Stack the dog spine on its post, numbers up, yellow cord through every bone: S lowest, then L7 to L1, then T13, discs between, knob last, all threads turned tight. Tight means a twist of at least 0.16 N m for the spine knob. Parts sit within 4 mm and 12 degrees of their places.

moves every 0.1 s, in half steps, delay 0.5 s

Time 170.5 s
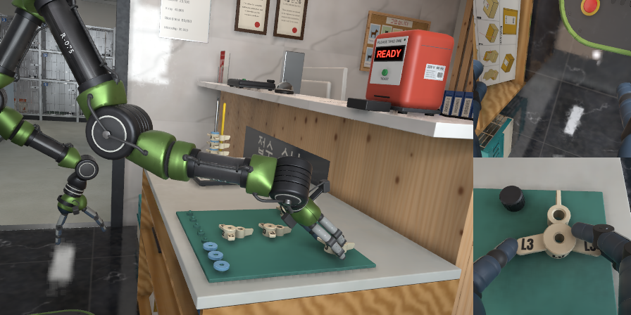C512 R559584447567571522539492408064t500458645i512527645m488553646e444530432 L379642551522597511412524459126t500575645i512426647m488426647e320531524

R431428616
R429430618500498500500
R429430618
R429430618502496500500
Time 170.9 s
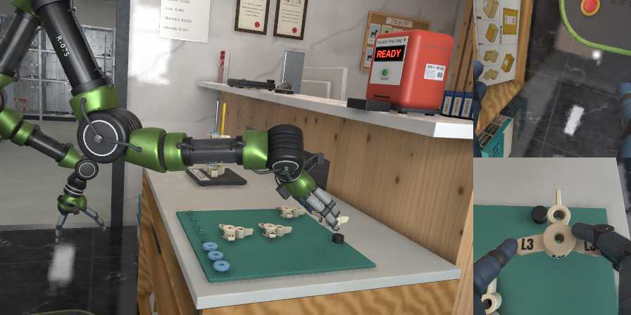C512 R554570455567571523540492409064t500458645i512527645m488553646e439533434 L379642551522597511412524459126t500575645i512426647m488426647e320531524

R429430616
R429430618
R429430618
R429430618500498500500
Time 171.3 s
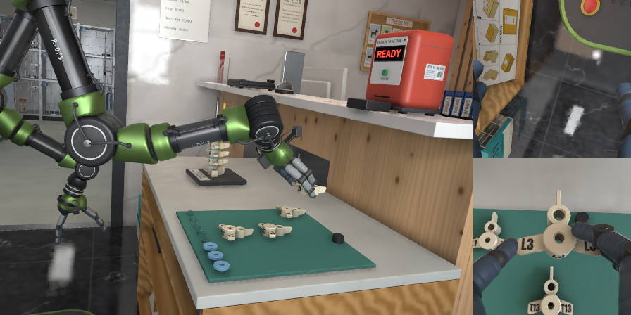C512 R544560471567571523540491409064t500458645i512527645m488553646e430537440 L379642551522597511412524459126t500575645i512426647m488426647e320531524

R431428616
R431430616500496500500
R431430616
R429430618502496500500
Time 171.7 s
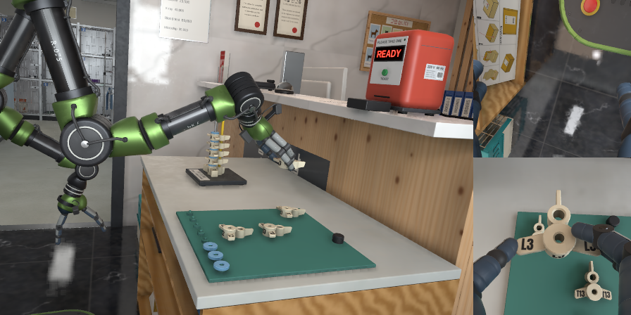C512 R532548492566571524541492409064t500458645i512527645m488553646e424538444 L379642551522597511412524459126t500575645i512426647m488426647e320531524

R429430618
R429430616
R429430616
R429430616500498500500
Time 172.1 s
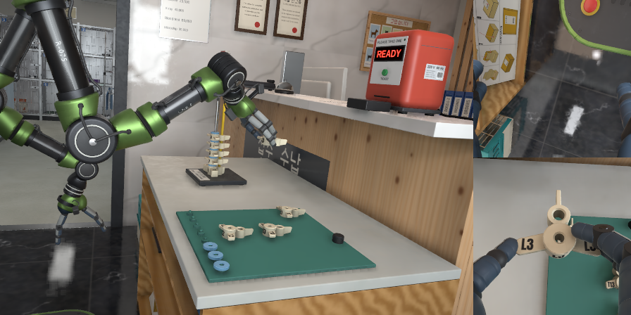C512 R522538509566571524542491410064t500458645i512527645m488553646e423538450 L379642551522597510412524459126t500575645i512426647m488426647e320531524

R429432618
R427436618502496500500
R425444621
R424450623502496500500
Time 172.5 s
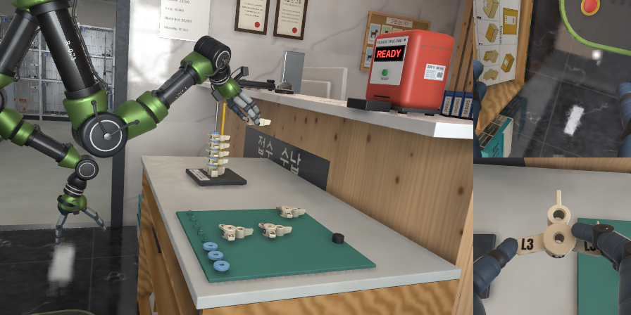C512 R510526530566571525543491410064t500458645i512527645m488553646e425537457 L379642551522597510412524459126t500575645i512426647m488426647e320531524

R424460625
R425470621
R435480605
R448488581
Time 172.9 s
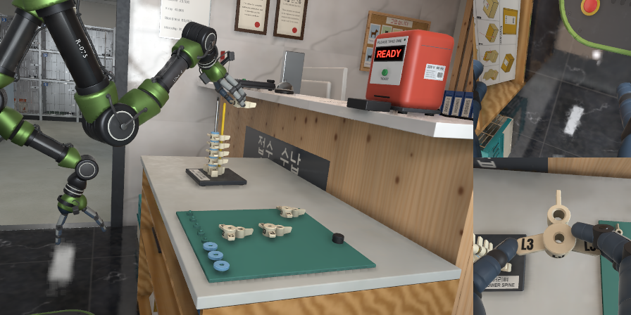C512 R499516549566571526544491411064t500458645i512527645m488553646e427533469 L379642551522597510412524459126t500575645i512426647m488426647e320531524

R464492554
R479496532
R488496514
R495498505500498500500
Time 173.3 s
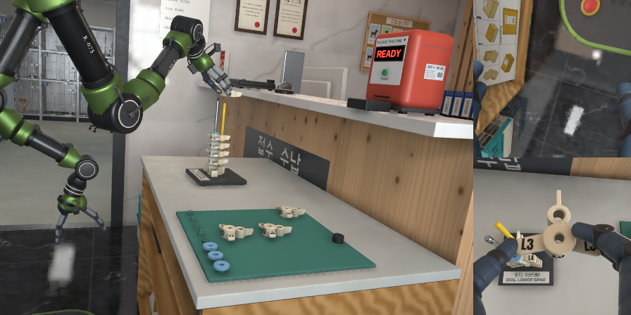C512 R487510569566571526545492411064t500458645i512527645m488553646e426527482 L379642551522597510412524459126t500575645i512426647m488426647e320531524

hold
hold
hold
hold
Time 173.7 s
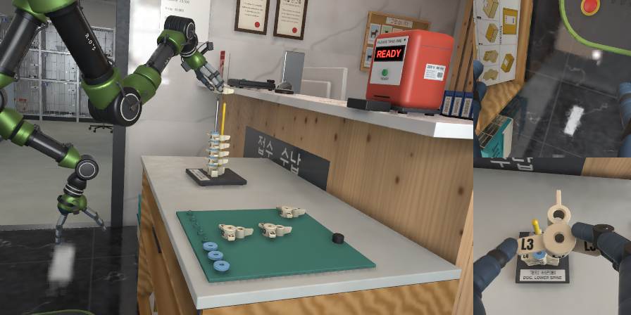C512 R481509579566571527545492411064t500458645i512527645m488553646e424524489 L379642551522597510412524459126t500575645i512426647m488426647e320531524

R497498496
R497498494
R497498492
hold
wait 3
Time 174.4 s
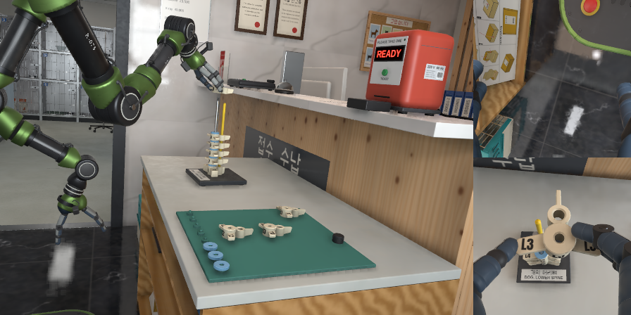C512 R481509579565571527546492411064t500458645i512527645m488553646e424524489 L379642551522597510412524458126t500575645i512426647m488426647e320531524

R502502514
R503506530502500498500
R505510544
R505512546501502496500
R503514534
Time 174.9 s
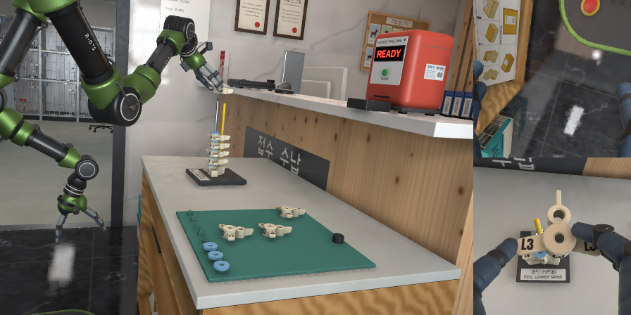C512 R481509579565571527546492411064t500458645i512527645m488553646e424524489 L379642551522597510412524459126t500575645i512426647m488426647e320531524

R501520518
R499526504
R498532498
R500540498
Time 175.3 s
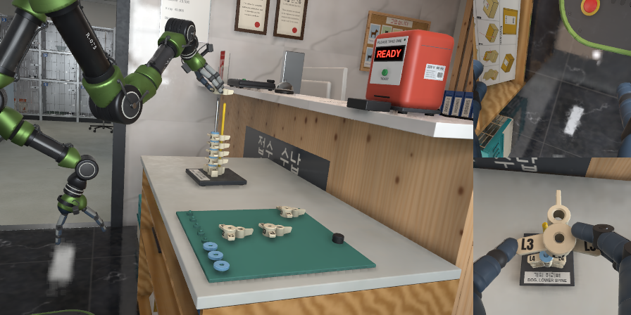C512 R482510584566570527546492411064t500458645i512527645m488553646e424523491 L379642551522597510412524459126t500575645i512426647m488426647e320531524

R500548498
R500566498
R497584496
R497602496
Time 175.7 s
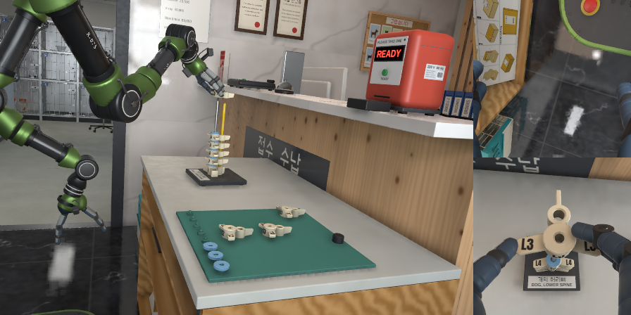C512 R482514587567569527545491411064t500458645i512527645m488553646e423522492 L379642551522597510412524459126t500575645i512426647m488426647e320531524

R497606496
R497594496
R497574496
R499548496t500528495i500491497m500458493
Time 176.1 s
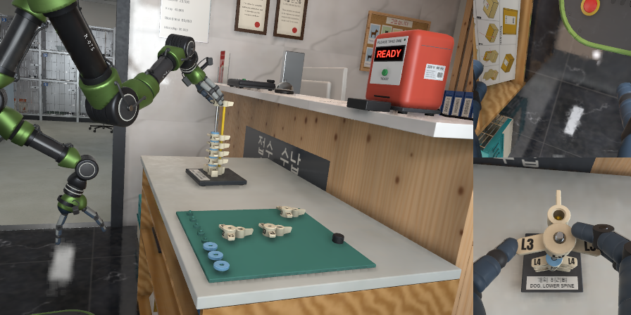C512 R482522587567569527545491411064t500458645i512527645m488553646e422524489 L379642551522597510412524459126t500575645i512426647m488426647e320531524

R499530496t500521497i500493498m500469498
Rt500507499i500498499m500489500
R501504494t500499500i500501500m500501500
R501500492t500498500i500503500m500503500
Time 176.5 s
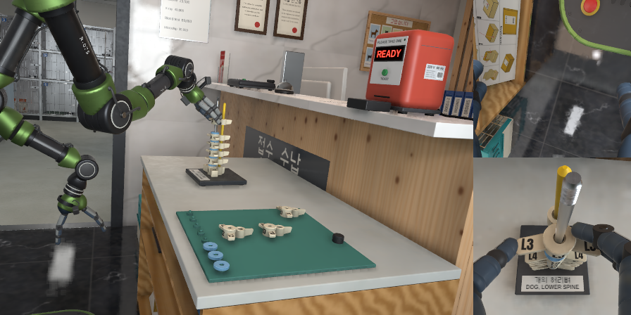C512 R482539587567569527545491411064t500458645i512527645m488553646e419528484 L379642551522597510412524459126t500575645i512426647m488426647e320531524

R503498491t500501500i500501500m500501500
R502498490t500499500i500502500m500502500
Rt500497500i500506501m500505500
R502498490t500491500i500520501m500508500
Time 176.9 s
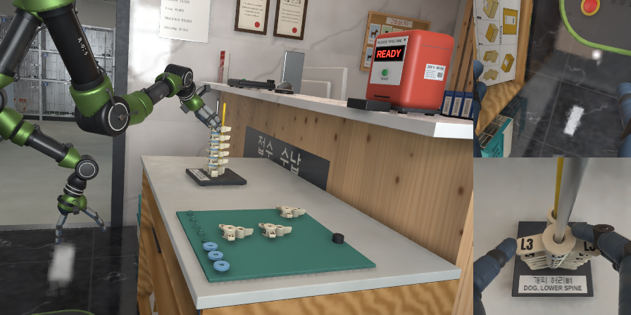C512 R482544587567569527545491411066t500457645i512527645m488553646e419530482 L379642551522597510412524459126t500575645i512426647m488426647e320531524

Rt500496500i500517501m500502500
Rt500491500i500519500m500504500
Rt500496500i500511500m500501500
Rt500498500m500499500
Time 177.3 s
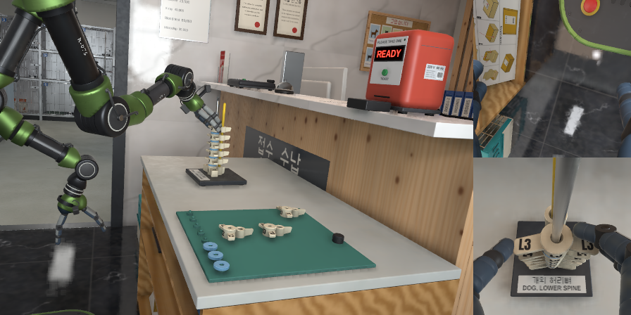C512 R483544587567569527545491411072t500453645i512529645m488555646e419530481 L379642551522597510412524458126t500575645i512426647m488426647e320531524

Rm500496500
Rm500494500
Ri500501500m500494500
hold
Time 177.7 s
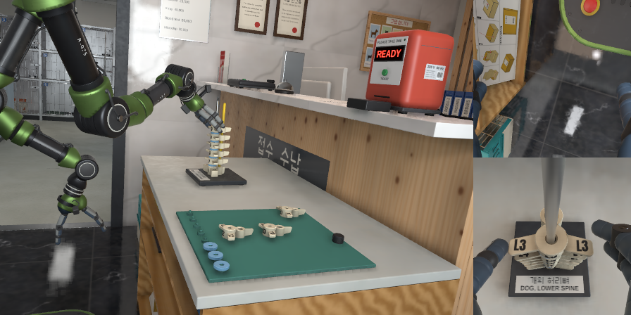C512 R483544586567569527545491411089t500447645i512546646m488560646e419530481 L379642551522597510412524459126t500575645i512426647m488426647e320531524

hold
hold
hold
hold
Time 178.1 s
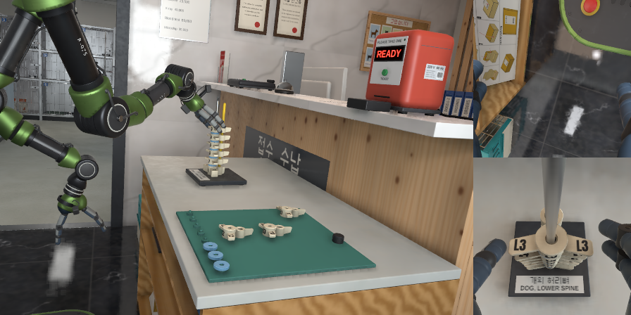C512 R483544586567569527545491411093t500445645i512553646m488557646e419530481 L379642551522597510412524459126t500575645i512426647m488426647e320531524

R500498498
hold
hold
R500498498t500499501i500502501m500501501
Rt500494502i500507501m500506501
Rt500487501i500512501m500512501
Rt500486501i500515500m500515500
Rt500486499i500514499m500512500
Rm500509499
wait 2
